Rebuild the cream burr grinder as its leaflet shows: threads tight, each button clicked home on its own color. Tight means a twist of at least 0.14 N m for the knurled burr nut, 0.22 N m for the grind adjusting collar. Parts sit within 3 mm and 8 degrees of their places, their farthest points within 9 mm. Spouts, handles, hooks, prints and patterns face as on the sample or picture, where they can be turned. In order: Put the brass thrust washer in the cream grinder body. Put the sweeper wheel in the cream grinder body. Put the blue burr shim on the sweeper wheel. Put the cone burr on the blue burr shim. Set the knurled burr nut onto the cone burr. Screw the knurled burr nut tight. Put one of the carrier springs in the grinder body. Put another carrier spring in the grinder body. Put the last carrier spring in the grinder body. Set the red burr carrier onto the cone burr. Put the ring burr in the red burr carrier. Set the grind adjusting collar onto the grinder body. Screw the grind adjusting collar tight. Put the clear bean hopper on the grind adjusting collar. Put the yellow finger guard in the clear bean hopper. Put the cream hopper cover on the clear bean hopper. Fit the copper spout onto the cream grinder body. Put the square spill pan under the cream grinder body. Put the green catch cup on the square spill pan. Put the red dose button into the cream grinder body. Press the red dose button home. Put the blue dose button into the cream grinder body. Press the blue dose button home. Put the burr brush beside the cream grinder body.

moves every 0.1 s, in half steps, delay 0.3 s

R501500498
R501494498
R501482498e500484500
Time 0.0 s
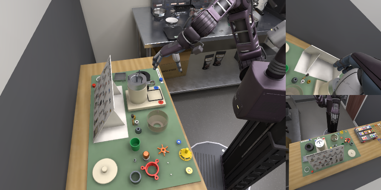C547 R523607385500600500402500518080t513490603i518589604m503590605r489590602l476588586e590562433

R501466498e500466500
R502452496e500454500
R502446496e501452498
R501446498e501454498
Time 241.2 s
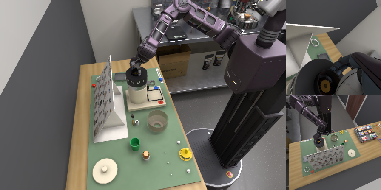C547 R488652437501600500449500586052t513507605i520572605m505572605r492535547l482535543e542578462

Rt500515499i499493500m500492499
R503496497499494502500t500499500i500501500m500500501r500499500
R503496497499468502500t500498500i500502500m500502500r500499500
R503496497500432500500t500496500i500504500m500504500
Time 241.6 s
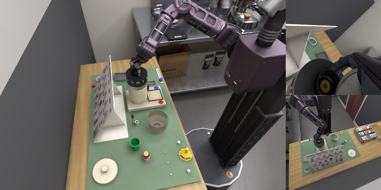C547 R488652437501600500450500586053t514507605i520572605m505572605r491536547l482535543e542578461

R503498497501408498500t500496500i500504500m500504499
R503500497501398498500e522538605
R503502497500398500500t499498500i499500500m500500499r500500501l500500502e522576622
R502502501500400500500t499500500i500499500m500499500r500501504l500500503e526594618
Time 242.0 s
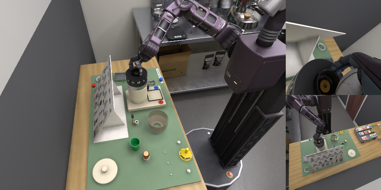C547 R488651437501600500420500561061t514503605i520576605m505576605r491535547l482535543e545577471

R501500503500398500500i500499500r500499505l500499503
R502498501498398499500l501498504
R503498499498400499500r500500502
R501500498498404499500t499501500r500500502
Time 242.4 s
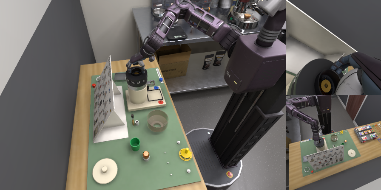C547 R489652437501600501400501494062t513501605i520576605m505576605r492535551l482535546e550592492

R501500498500404500500l500500501
R501500498500404500500r500500502l500500501e488550502
R501500498500402500500l500500501
R503500499498398499500r500500501l500500501
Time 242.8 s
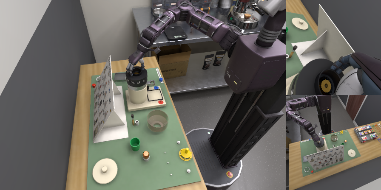C547 R488652437501600501432501427062t513502605i520576605m505576605r492534554l482533549e552598498

R504498495497410501500
R504498495497446501500
hold
hold
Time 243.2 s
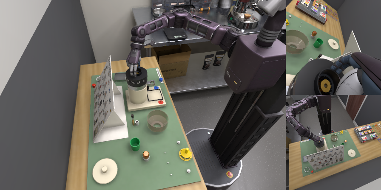C547 R488652437500600500488500401061t512502605i520576605m505576605r492534555l482533550e547607493

hold
Rt500502500i500497500m500496500
R501500498502502501500t500504500i500495500m500495500
Rm500495500
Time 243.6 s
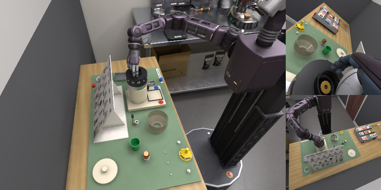C547 R489652437500600500491500400061t512502605i520576605m505576605r492534555l482533550e546607492

R503498499500504500500t500501500i500495500m500498500
R503498499500506500500t500504500i499498500m500498500
R503498499500508500500t501516499i499493500m500492499r500500499l501500499
R503498499500514500500t502528497i499488499m500487498r500500498l501500498
